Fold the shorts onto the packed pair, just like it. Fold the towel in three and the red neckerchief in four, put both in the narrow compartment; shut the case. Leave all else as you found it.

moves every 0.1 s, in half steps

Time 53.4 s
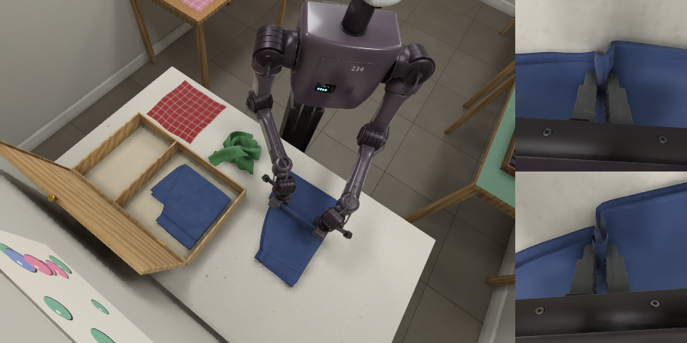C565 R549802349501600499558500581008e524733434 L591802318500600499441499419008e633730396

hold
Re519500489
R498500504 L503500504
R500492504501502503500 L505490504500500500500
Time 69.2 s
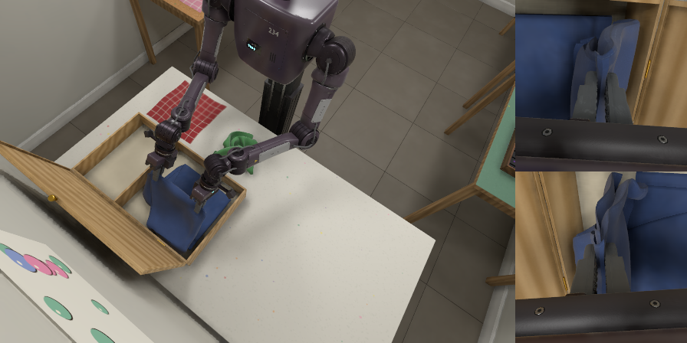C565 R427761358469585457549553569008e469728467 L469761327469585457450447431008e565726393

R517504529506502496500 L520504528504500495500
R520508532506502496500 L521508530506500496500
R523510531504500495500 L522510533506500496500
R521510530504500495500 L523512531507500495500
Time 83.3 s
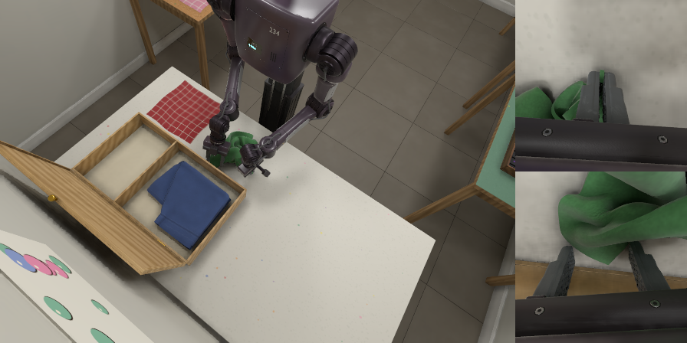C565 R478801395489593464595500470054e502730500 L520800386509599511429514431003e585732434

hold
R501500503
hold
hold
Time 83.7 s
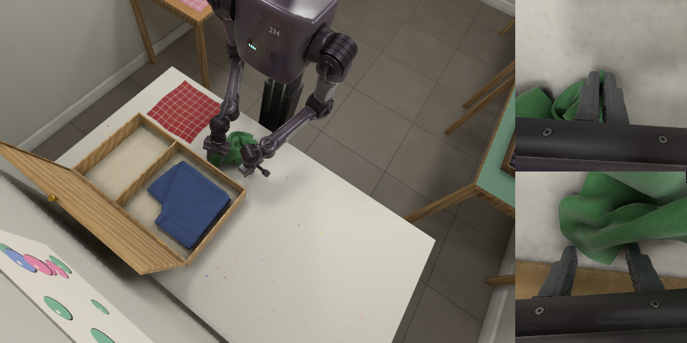C565 R478801395488593464595500470048e502730500 L520800386509599511429514431003e585732434

hold
R500502500
hold
R499502502500500500494
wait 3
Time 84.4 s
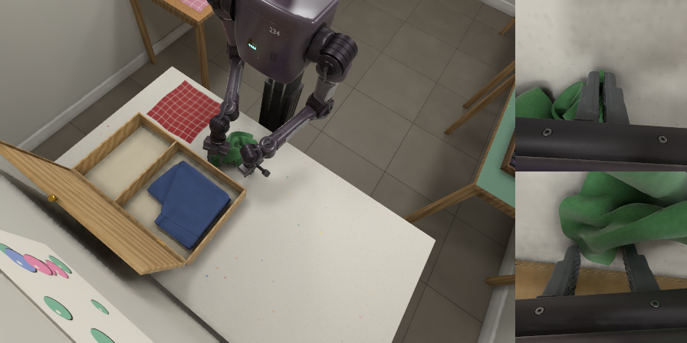C565 R478801395488593464595500470043e502730500 L520800386509599511429514431003e585732434

R501502503500500500494
hold
hold
hold
R501502503500500500494
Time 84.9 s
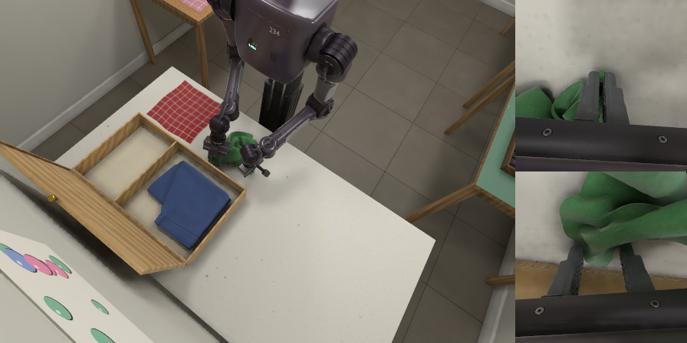C565 R478801395488592464595500470037e502730500 L520800386509599511429514431003e585732434

hold
hold
hold
R499502502500500500493
hold
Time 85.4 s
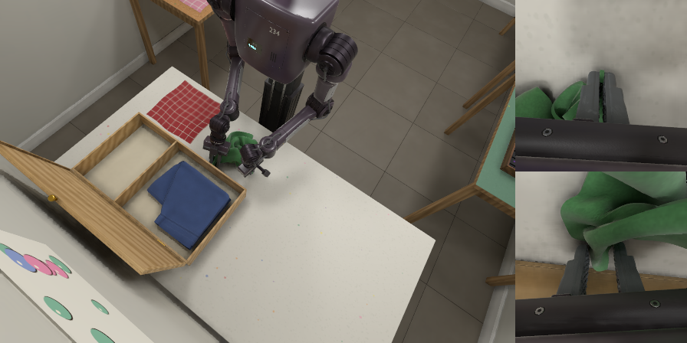C565 R478801395488592464595500470024e502730500 L520800386509599511429514431003e585732434

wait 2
R501500503500500500494
hold
R500502500
hold
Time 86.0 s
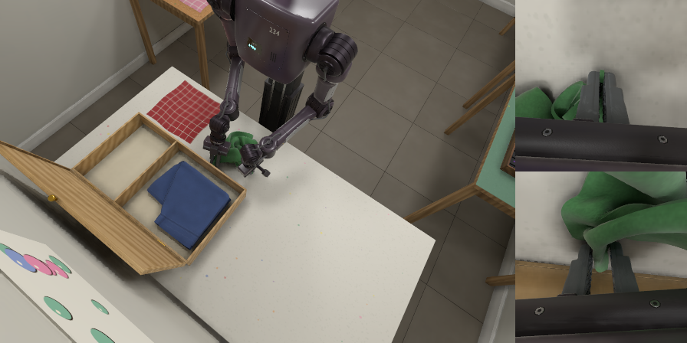C565 R478801395488592464595500470018e502730500 L520800386509599511429514431003e585732434

R499502502500500500494
hold
hold
hold
R501502503500500500496
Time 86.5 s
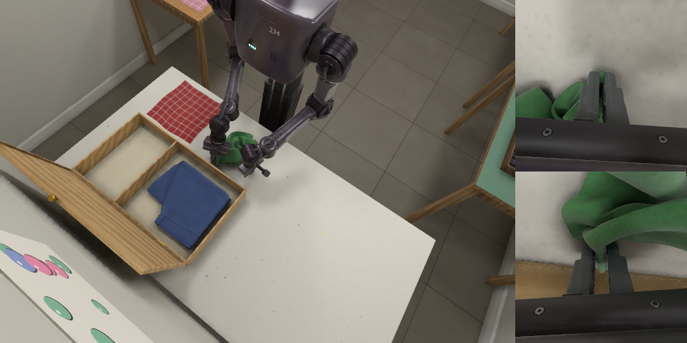C565 R478801395489592463595500470012e502730500 L520800386509599511429514431003e585732434

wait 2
R500504500
hold
R501502503
hold
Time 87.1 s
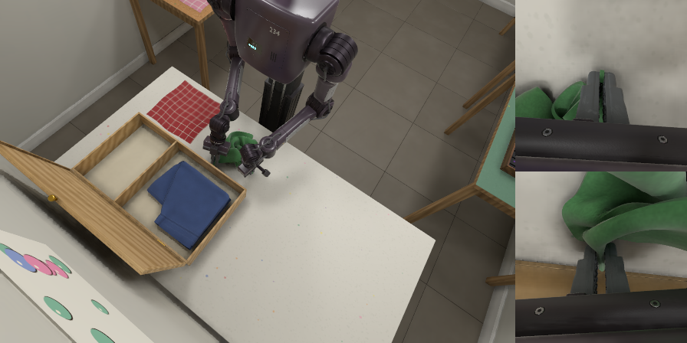C565 R478801395488592463595500470007e502730500 L520800386509599511429514431003e585732434

hold
hold
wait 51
Re482504500
R500504500e452508507
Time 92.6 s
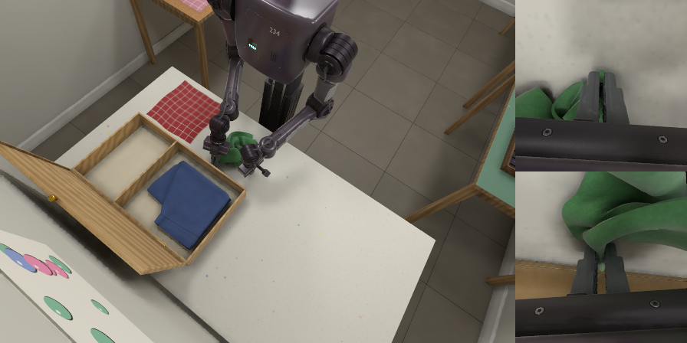C565 R478801395488592463595500470007e501731501 L520800386509599511429514431003e585732434

Re432508511
R499502502e427506509
Re428502505
Re430498501
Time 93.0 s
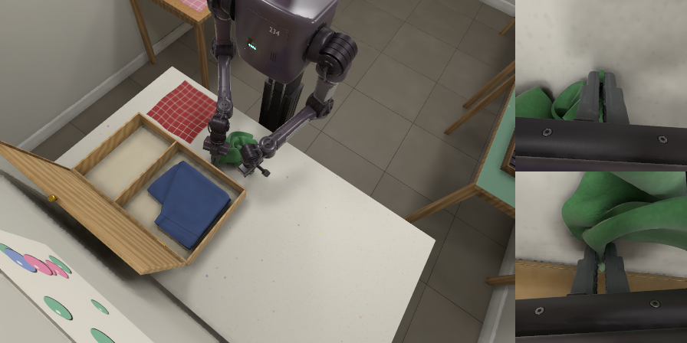C565 R478801395488592463595500470007e485732503 L520800386509599511429514431003e585732434

Re432496498
Re434494494
Re438492490
R500498504501502498500 L502494501499500502500
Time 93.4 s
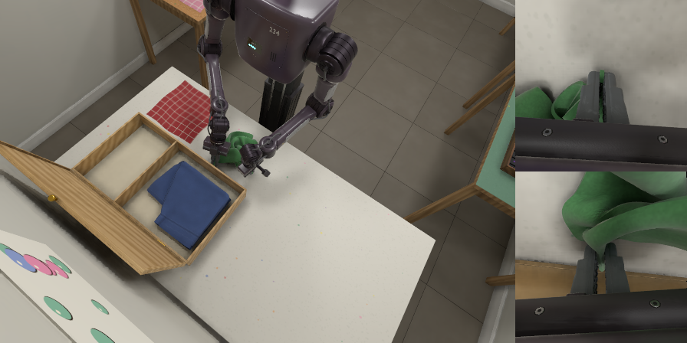C565 R478801395488592463595500469007e470730502 L520800386509599511429514431003e585732434

R501492507e488498501 L502486501
R505478509501504498500 L502474501496498503500
R504462511499508497500 L500464500496498505500
R503458513500512496500 L500458500493498505500
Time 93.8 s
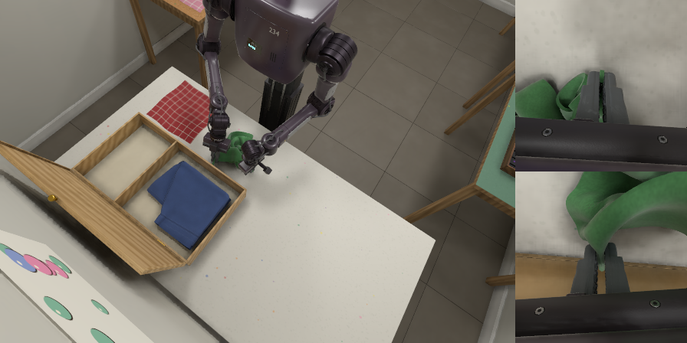C565 R478796397488593464594498465007e469730504 L520794386506599509429510431003e587731436

R502458514500514496500 L500456500493496505500
R500460513498518495500 L500462500493496505500
R498466513498522495500 L498468499492496507500
R497470514498524495500 L499472497490496506500
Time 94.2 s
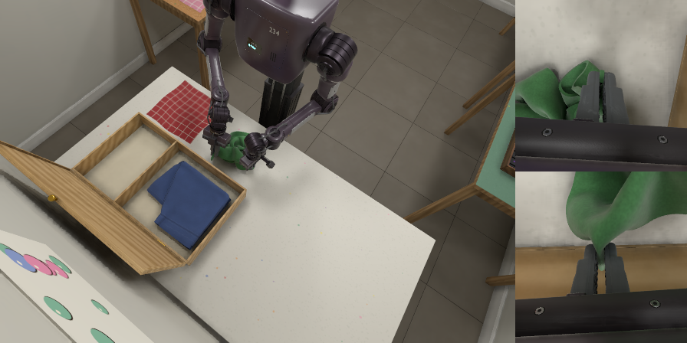C565 R478787400487593465587494451007e470729507 L520786385501600503431502428003e590730438

R496472513498526495500 L499474497490496506500
R496474513498530495500e481494502 L499476497490496506500
R493476514498534495500e474494498 L498478499489496508500
R491478513495534496500 L499480497489496508500
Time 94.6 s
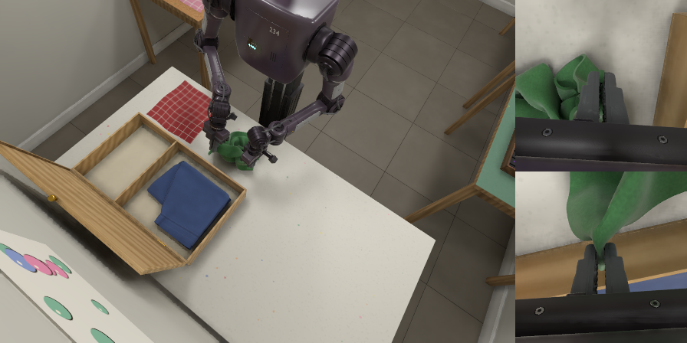C565 R476782403483593467572489432007e466728508 L519781385496600495433493426003e596729437

R493478514496534494500 L497480496489496508500
R491476513496536494500 L496480498491496509500
R493478514496536494495 L499480497492496507500
R493478514496534494500 L499478497490496506500
